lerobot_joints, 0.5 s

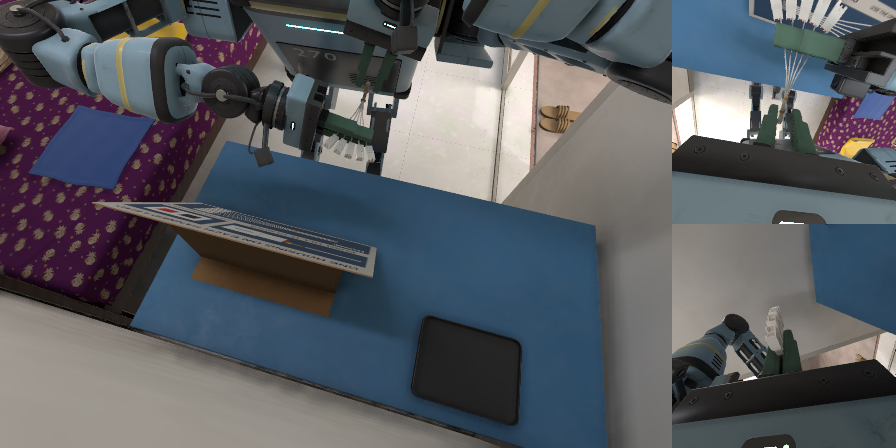R joints -51 146 86 128 58 -10 -53, 386 95 281, 4 98 -20, -2 -20 -98, 1. L joints 147 36 -71 130 125 -90 98, 301 88 313, 3 -19 -98, -5 -98 19, 18. Torso joints 337. Base. Camera 738 126 699, -42 -9 -90, -21 98 0
{"right_j1.pos": -51.4, "right_j2.pos": 145.5, "right_j3.pos": 85.6, "right_j4.pos": 128.1, "right_j5.pos": 58.3, "right_j6.pos": -9.7, "right_j7.pos": -53.0, "right_grip.pos": 1, "left_j1.pos": 147.0, "left_j2.pos": 36.0, "left_j3.pos": -70.6, "left_j4.pos": 129.8, "left_j5.pos": 124.6, "left_j6.pos": -90.4, "left_j7.pos": 98.3, "left_grip.pos": 16, "t1.pos": 337.5, "forward.pos": 0.0, "left.pos": 0.0, "turn_left.pos": 0.0}

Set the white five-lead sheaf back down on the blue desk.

{"right_j1.pos": -51.5, "right_j2.pos": 145.5, "right_j3.pos": 85.7, "right_j4.pos": 128.1, "right_j5.pos": 58.3, "right_j6.pos": -9.8, "right_j7.pos": -53.0, "right_grip.pos": 0, "left_j1.pos": 145.0, "left_j2.pos": 36.0, "left_j3.pos": -72.3, "left_j4.pos": 132.9, "left_j5.pos": 120.7, "left_j6.pos": -88.0, "left_j7.pos": 100.3, "left_grip.pos": 16, "t1.pos": 337.5, "forward.pos": 0.0, "left.pos": -0.1, "turn_left.pos": 0.0}
